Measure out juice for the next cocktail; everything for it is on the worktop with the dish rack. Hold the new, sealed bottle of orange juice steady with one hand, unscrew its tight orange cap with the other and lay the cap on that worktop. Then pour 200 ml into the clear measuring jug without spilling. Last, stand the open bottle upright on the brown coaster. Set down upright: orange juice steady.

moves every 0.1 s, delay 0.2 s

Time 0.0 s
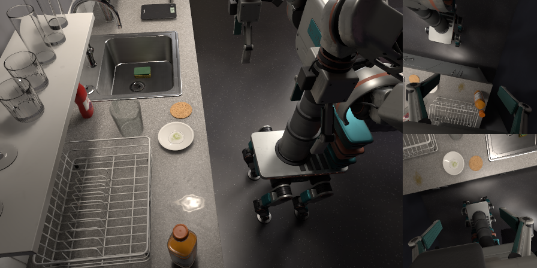C553 R533645449500600500490500600144e545599530 L561630356500600500510500401144e634598330

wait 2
L499500500500501500500
L499501499501503500500
L497502498502506501500
L496502497503508502500
L495503496503511502500
L494504496504513503500
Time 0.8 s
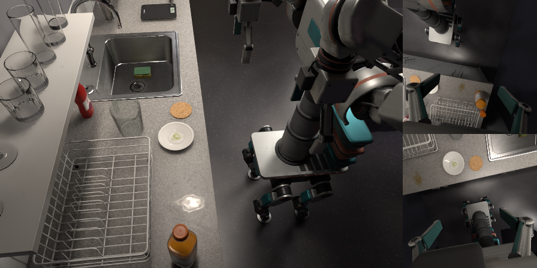C553 R533645449500600500490500600144e545599530 L560630355500600501508501400144e634598330

L493505496504516503500
L492505495505518504500
L491506494506521505500
L489507493506523506500
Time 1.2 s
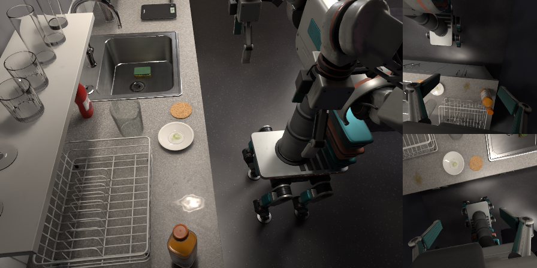C553 R533645449500600500490500600144e545599530 L559631354497600505494505400144e633601327

L488508492506525507500
L487508492507527509500
L486509491507529510500
L485510490507531512500
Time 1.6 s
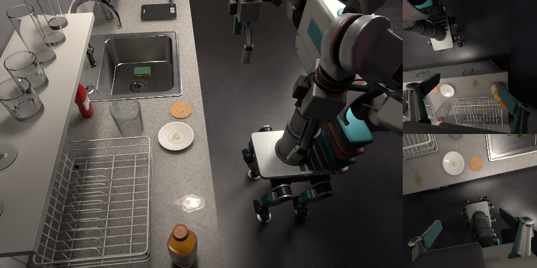C553 R533645449500600500490500600144e545599530 L555633352493599513470510405144e633605324

L484511490507532513500
L483512489507533515500
L482512489506533517500
L482513489506534520500
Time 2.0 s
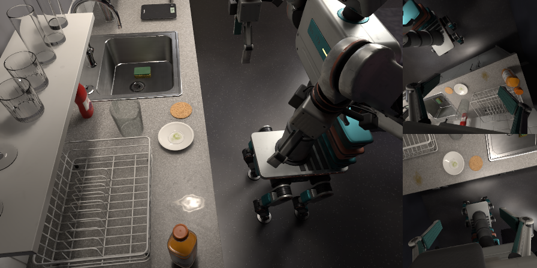C553 R533645449500600500490500600144e545599530 L551636349488596524439511422144e632612320

L481513488505535522500
L480514487505535524500
L479514486504534526500
L479515486503534528500
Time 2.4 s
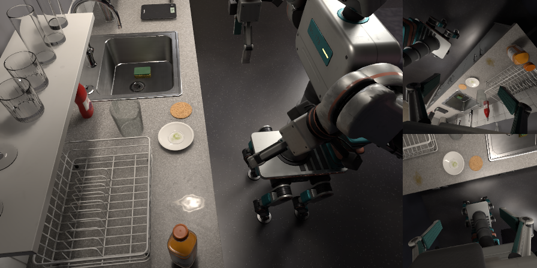C553 R533645449500600500490500600144e545599530 L545640346480591536413501450144e632621315

L479516485502533530500
L479517485501532531500
L479518484500530533500
L479518484499529535500
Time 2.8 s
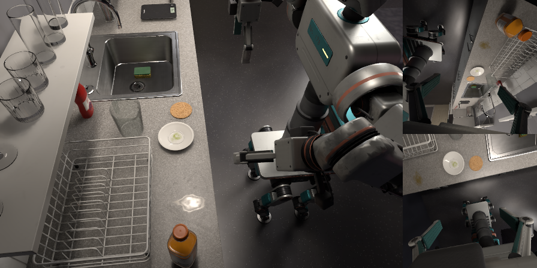C553 R533645449500600500490500600144e545599530 L539645341471582549404475486144e631632311

L479518483498527536500
L479519482496525537500
L480520481495522538500
L480521480494520539500
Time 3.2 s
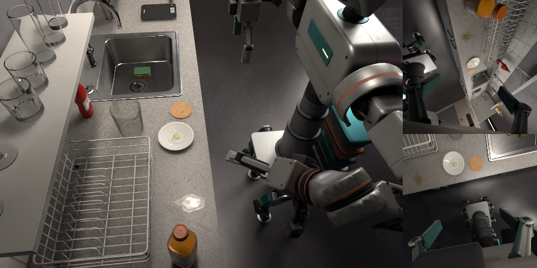C553 R533645449500600500490500600144e545599530 L532650336461569560421441516144e631644309

L481522479493517539500
L482523479492515539500
L482524479490512539500
L483525479489510538500
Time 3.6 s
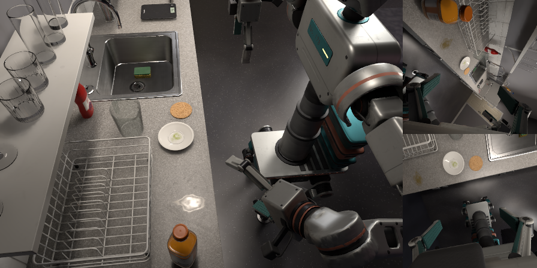C553 R533645449500600500490500600144e545599530 L526657330450554567457417535144e632656308

L484526478488508537500e503540505
L485526477487506536500e503537506
L486528478486503534500e504534506
L487528478486501533500e505535508
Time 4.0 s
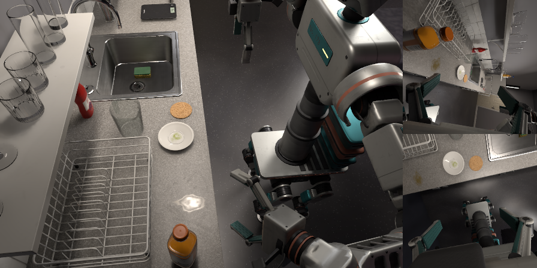C553 R533645449500600500490500600144e545599530 L521664324440540569495412547144e633669309

L489529478485499531500e505534508
L490529478485498530500e504533509
L491530479484497527500e504531510
L492529480484496526500e504529510
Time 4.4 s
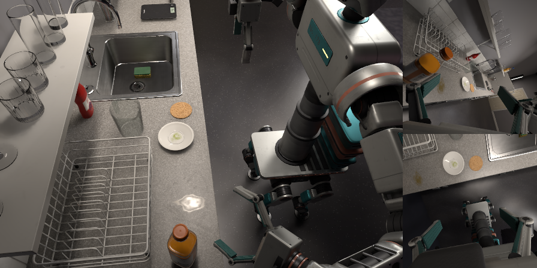C553 R533645449500600500490500600144e545599530 L516673316430524567532427560144e634680311

L493529482484495523500e504527510
L494529482485494521500e504526510
L495528484486494519500e504524510
L496527485486494517500e504522510
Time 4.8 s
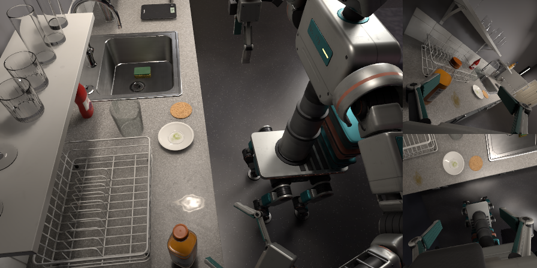C553 R533645449500600500490500600144e545599530 L513683309422514560548451573144e635689314

L497526486487494515500e504520510
L498524487487493514500e504519510
L499522488488494512500e504516509
L499520489489494510500e503515509
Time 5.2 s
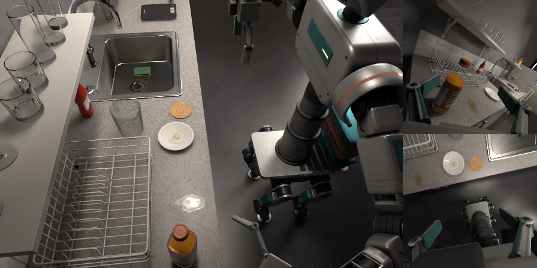C553 R533645449500600500490500600144e545599530 L512691305416507555550470581144e636697317

L499518491491495508500e502513507
L499517493492495507500e502511506
L500514494493496506500
L500511495494497505500
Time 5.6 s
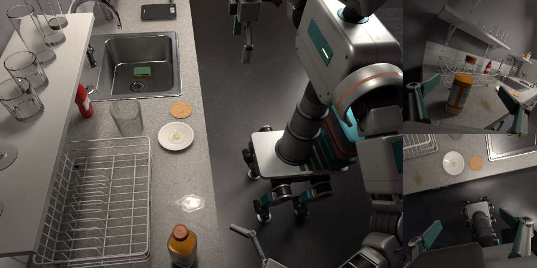C553 R533645449500600500490500600144e545599530 L512698301412502548547490588144e637702320

L500508496496498503500
L500506498497498502500
hold
hold
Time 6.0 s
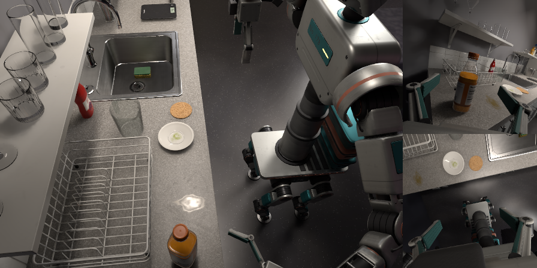C553 R533645449500600500490500600144e545599530 L512702299410500544544499590144e637704322

L500500500500500500500
hold
hold
R500500500500513500460 L496504502500500500460
R500500500500527500460 L491509505
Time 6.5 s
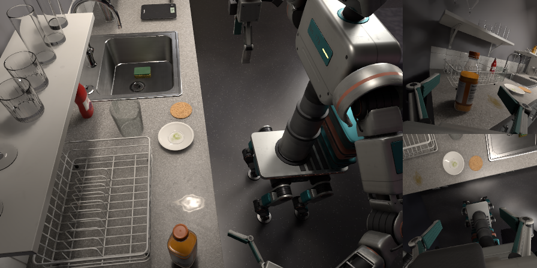C553 R533645449500600500490500600144e545599530 L512703299410500543543500590144e637705322

R500500500500546500460 L482518509
R500500500500558500460 L475523512
R500500500500566500465 L470525515500501500500
R500500500500569500500 L468522517
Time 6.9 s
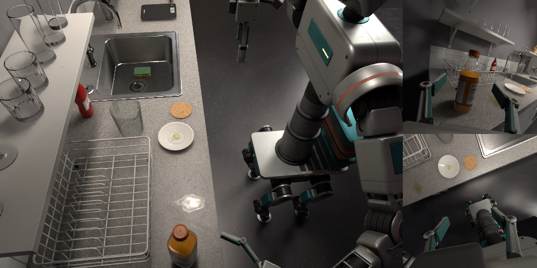C553 R533645449500600500513500599102e545599530 L509705300410500543543500590105e636706323

R500500500500571500500e496505499 L467516518
R500500500500571500500 L466511518
R500500500500571500500 L466507517
R500500500500571500500 L467505516
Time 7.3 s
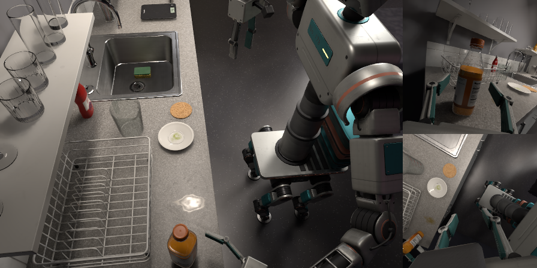C553 R533645449500600500576500565067e545600530 L500713305410500544544500590104e627710325

R500500500500571500500 L472503514
R500500500500571500500 L478501511500499500465
R500500500500571500500 L487501507
R500500500500571500500e495508499
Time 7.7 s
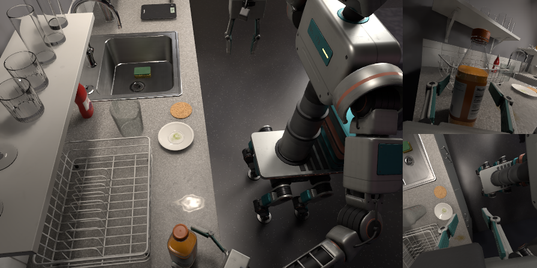C553 R533645449500600500600500492067e544601530 L489714310410500544544500590104e619711327

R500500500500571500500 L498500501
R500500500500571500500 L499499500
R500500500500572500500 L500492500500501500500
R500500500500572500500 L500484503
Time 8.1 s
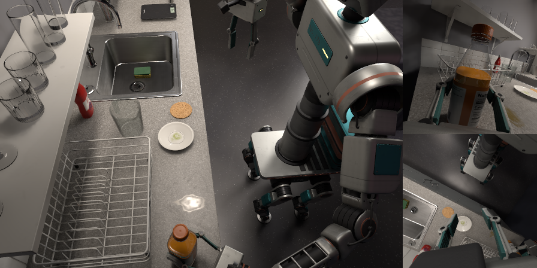C553 R533645449500600500565500424067e542603530 L486715312410500544544500590071e616712328

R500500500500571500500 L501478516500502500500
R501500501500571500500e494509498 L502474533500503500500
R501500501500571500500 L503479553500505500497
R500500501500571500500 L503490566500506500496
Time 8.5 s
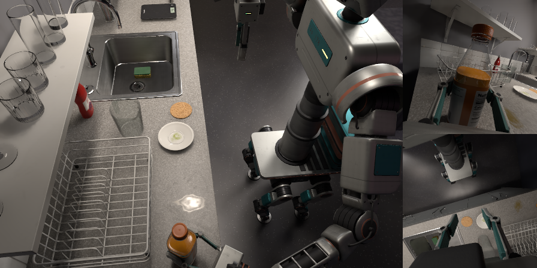C553 R532645449500600500502500400067e541605529 L485713312410500544544500590071e617711327

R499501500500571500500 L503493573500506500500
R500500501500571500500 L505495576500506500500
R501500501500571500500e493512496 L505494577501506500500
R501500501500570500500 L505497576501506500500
